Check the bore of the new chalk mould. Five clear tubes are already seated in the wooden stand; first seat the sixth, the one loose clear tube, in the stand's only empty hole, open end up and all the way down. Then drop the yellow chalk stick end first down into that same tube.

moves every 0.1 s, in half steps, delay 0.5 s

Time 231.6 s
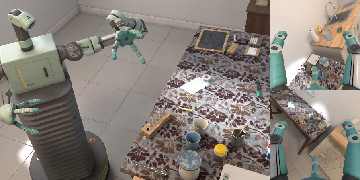C542 R378746489595526514513504401142t500418647i571541647m429541647e283789484 L487697523532512406405503468142t500582647i571459647m429459647e489733629

R497498501 L496498503
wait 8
Lt500499500i499501500m501501500
L498506499498500504500t500491500i492505500m508505500
L500518496495498506500t500488500i490506500m510506500
L504542488491498513500t500489500i490505500m510505500
L507562481488498519500t500492500i491505500m509505500
L511578474493498523500t500494500i490506500m510505500
L514588469498498526500t500495500i490506500m510506500
L514588469507496530500t500495500i490506500m509506500
L513588471515496532500t500493500i490506500m510506500
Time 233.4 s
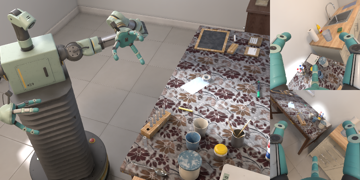C542 R378746489595526514513504401142t500418647i571541647m429541647e283789484 L487698522532512406405500467127t500572647i562464647m438464647e489735628

L512588472523496534500t500492500i490506500m510506500
L509590473526496536500t500492500i490506497m510506498
L508590475528496537500t500492499i490506492m510506493e504492488
L507592477528494537500t500491500i490506489m510506489e504492484
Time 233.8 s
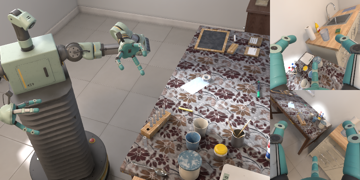C542 R378746489595526514513504401142t500418647i571541647m429541647e283789484 L490712517532513406407486467104t500564647i551471647m449471647e492753617

L504592479528494537500t500491500i489506489m511506488e504500479
L503592481527492534500t500488494i490506493m510505492e503506472
L500592482528492533500t500488489i490505496m510505496e503514463
L500594482530492533500t500488487i494503499e503520459
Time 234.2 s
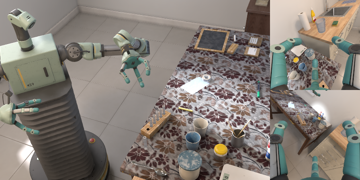C542 R378746489595526514513504401142t500418647i571541647m429541647e283789484 L492728512529531409412472462079t500554647i538478645m461478646e492756616

L499594484532494530500t500489492i496502500e502520456
L498594486535496525500t500491496
L496594487537498519500t500493499
L496594487542500515500t500495500
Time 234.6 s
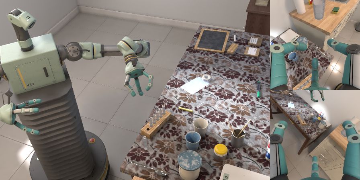C542 R378746489595526514513504401142t500418647i571541647m429541647e283788484 L493744509524551417420462453050t500541643i525486633m475485633e492755613

L495594488545502512500t500504501i496503497m504503498
L495592488548502511500t500498500i500500499m500500501
L493594487549502510500i501500500
L495594488549502510500m498499501
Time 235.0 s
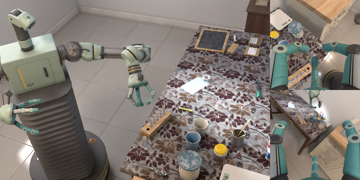C542 R378746489595526514513504401142t500418647i571541647m429541647e283789484 L493761506517569430429459443033t500527633i520488633m480488632e493758607

L494592490549502510500
L495588493549502510500
L495576493547502509500
L496564495545502510500e488480422
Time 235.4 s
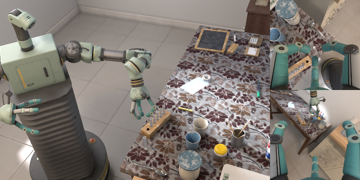C542 R378746489595526514513504401142t500418647i571541647m429541647e283789484 L492778504511586450431470434029t500525633i518489631m481489632e493759597

L496546495538500509500e489474434
L498528499529500506500
L498512499517500502500
L499504502
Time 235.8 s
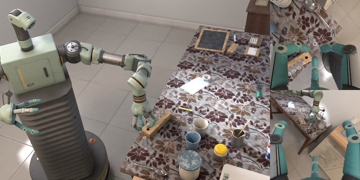C542 R378746489595526514513504401142t500418647i571541647m429541647e283789484 L492795503505597477431486429030t500523633i520489632m480488633e491760585

hold
hold
hold
L497496501
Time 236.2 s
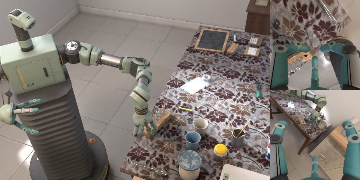C542 R378746489595526514513504401142t500418647i571541647m429541647e283789484 L491803503500600498431499427030t500523633i520489632m480488633e490757574

hold
hold
L495494502
L495492502
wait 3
L499508502t500498500i499500501m501501500
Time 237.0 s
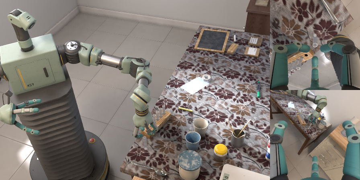C542 R378746489595526514513504401142t500418647i571541647m429541647e283789484 L491803503500600500431500427030t500523633i520489632m480488633e489756573

L500522500t500498499i498501499m502501499
L500542500t500496498i495503497m506503497
L498554499502500501500t500499499i498501499m502501499
L498550499t500498499i496502499m503502499
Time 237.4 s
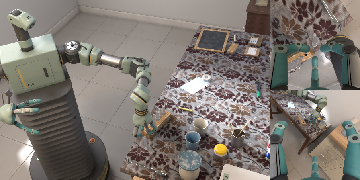C542 R378746489595526514513504401142t500418647i571541647m429541647e283789484 L491803503500600500431500427030t500523633i520489632m480488633e489756573

L498538499t500501501i502499502m498499502
hold
L499506502
hold
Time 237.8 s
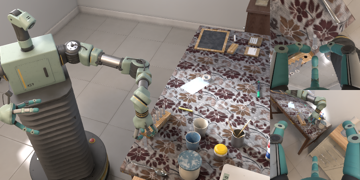C542 R378746489595526514513504401142t500418647i571541647m429541647e283789484 L491807503500600500431500427023t500520632i517490631m483490631e489757573

Lt500496500i496502500m504502500
Lt500495500m504503500
Lt500495500i496502500m505503500
Lt500496500i496502500m505503500
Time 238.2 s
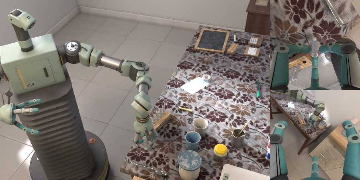C542 R378746489595526514513504401142t500418647i571541647m429541647e283789484 L491814502500600501431500427024t500520632i518490632m482490632e488761572

Lt500496500i496502500m505503500
Lt500496500i496503500m505503500
Lt500500499i497502498m503501498
Lt500496496i493504494m507504493
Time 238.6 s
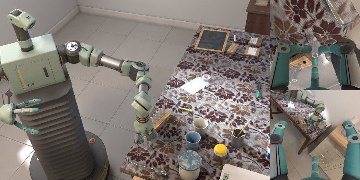C542 R378746489595526514513504401142t500418647i571541647m429541647e283789484 L491814502500600501431500427018t500516632i515491633m485492633e488761573

L497498501t500493494i488506490m511506490
Lt500492495i488506491m511507491
Lm511506492
hold
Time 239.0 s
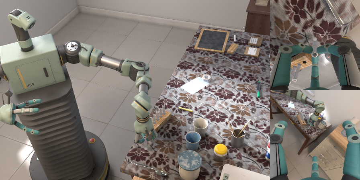C542 R378746489595526514513504401142t500418647i571541647m429541647e283789484 L491814502500600501431500427011t500513633i513493634m489494634e488761573

hold
L497482501
L499466506
L502442526
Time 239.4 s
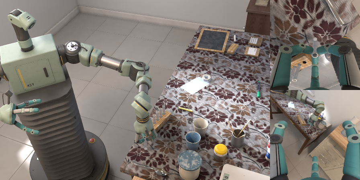C542 R378746489595526514513504401142t500418647i571541647m429541647e283789484 L491814502500600501431500427009t500513631i512494632m490494632e488761573

L505430552
L509436583
L514454604
L514476604499500502500
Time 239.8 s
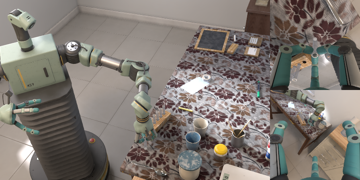C542 R378746489595526514513504401142t500418647i571541647m429541647e283789484 L491813502500600501431500427009t500513631i512494632m490494632e488761572

L511492591
R497498501 L507502564t500493495m510507492
L501508541500500500500
L501506521
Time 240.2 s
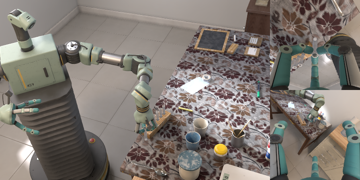C542 R378746489595526514514504401142t500418647i571541647m429541647e283789484 L493803511500600500431500427009t500513631i512494632m490494632e491756579

hold
L498498504
hold
hold
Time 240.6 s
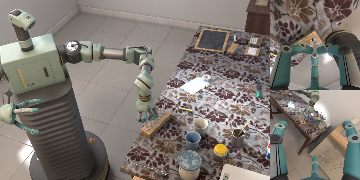C542 R378746489595526514514504401142t500418647i571541647m429541647e283789484 L495802526500600500431500427009t500513631i512494632m490494632e494753595

L497500501501500498500
L496504503502500496500
L496508503
L496510503
L499510502m509508492
L499510502
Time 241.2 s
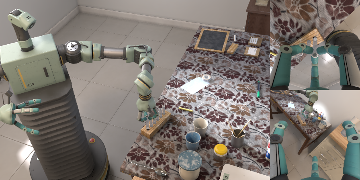C542 R378746489595526514513504401142t500418647i571541647m429541647e283789484 L495803527500600500431500427009t500513631i512494632m490494632e494753597

L497510501
L497510501
L497510501
L497510501
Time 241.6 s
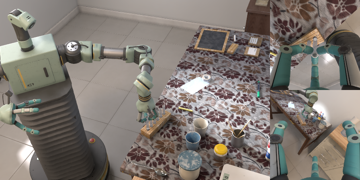C542 R378746489595526514513504401142t500418647i571541647m429541647e283789484 L495805527501600501431501427009t500513631i512494632m490494632e494753597

L497510501
L497510501
L497512501
L497512501
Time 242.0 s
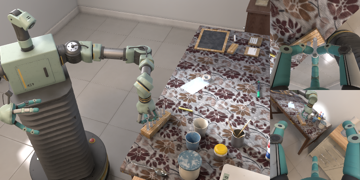C542 R378746489595526514513504401142t500418647i571541647m429541647e283789484 L495807527501600501431501427009t500513631i512494632m489494632e494754597

L497510501
L499510502
L499510502
L499512502
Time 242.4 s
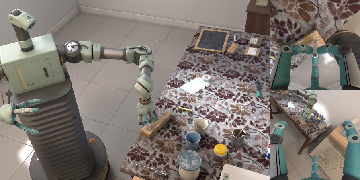C542 R378746489595526514513504401142t500418647i571541647m429541647e283789484 L495809527501600501431501427009t500513631i512494632m489494632e493755597

L497508501
hold
hold
Lt500494496i491504494m507506495
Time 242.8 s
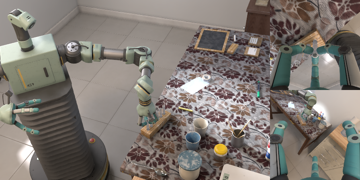C542 R378746489595526514513504401142t500418647i571541647m429541647e283789484 L495812527501600501431501427009t500513631i512494632m489494632e493756597

Lt500498499i497501498m503502498
Lt500501500i501500500m499500500
Lt500502500i502499500m498499500
L496500503t500503500i502499500m498499500
hold
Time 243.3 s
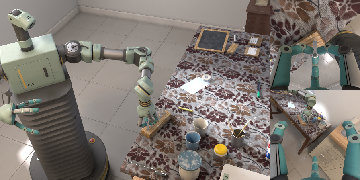C542 R378746489595526514513504401142t500418647i571541647m429541647e283789484 L496813527501600500431501427009t500513631i512494632m489495632e493757598

hold
Lm498499500
Lt500500501i501499501
Lt500501501m498498501
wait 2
